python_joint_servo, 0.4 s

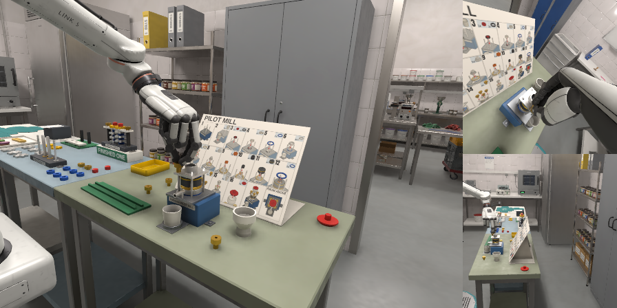R joints 0 -8 124 -61 69 75, 501 -120 179, 2 0 -100, 30 -95 1, 2, tips 23 55 175, 33 74 177, 9 83 179, -15 60 81, -31 59 73. Torso joints 514. Base. Camera 4 -630 371, 80 55 -25, 57 -82 5
arm.servo_j([-0.002, -0.147, 2.163, -1.070, 1.202, 1.311])
arm.gripper.move(0.002)
arm.move_thumb(0.023, 0.055, 0.175)
arm.move_index(0.033, 0.074, 0.177)
arm.move_middle(0.009, 0.083, 0.179)
arm.move_ring(-0.015, 0.060, 0.081)
arm.move_little(-0.031, 0.059, 0.073)
torso.move(0.514)
base.move(0.000, 0.000, 0.000)

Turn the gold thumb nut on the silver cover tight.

arm.servo_j([-0.034, 0.072, 1.943, -1.131, 1.654, 1.562])
arm.gripper.move(0.000)
arm.move_thumb(0.022, 0.054, 0.175)
arm.move_index(0.033, 0.075, 0.177)
arm.move_middle(0.009, 0.078, 0.177)
arm.move_ring(-0.015, 0.059, 0.084)
arm.move_little(-0.030, 0.057, 0.076)
